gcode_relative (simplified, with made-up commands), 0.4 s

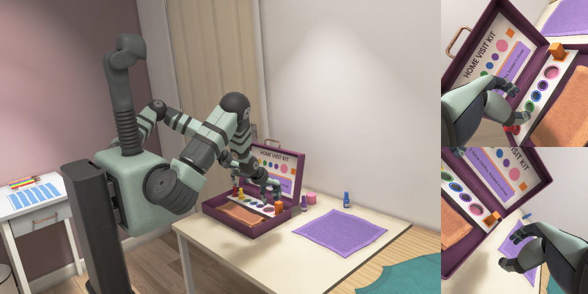R 516 -70 153, 0 -1 -100, 100 1 0, 40, tips 13 13 104, 20 65 105, 5 66 105, -9 33 55. L 563 172 141, 1 -2 -100, -98 18 -1, 41, tips 12 -12 104, 20 -66 105, 5 -66 105, -9 -34 55. Base. Camera -331 -1055 798, 52 79 -30, 81 -58 -11

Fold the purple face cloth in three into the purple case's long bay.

T1 G91 G1 X2.2 Y-5.2 Z-1.8 A0.3 B0.2 C0.0 S39.7
T2 G91 G1 X2.0 Y-5.1 Z-0.5 A0.3 B0.1 C0.0 S40.6
M100 (base) 33.9 -89.5 -7.4
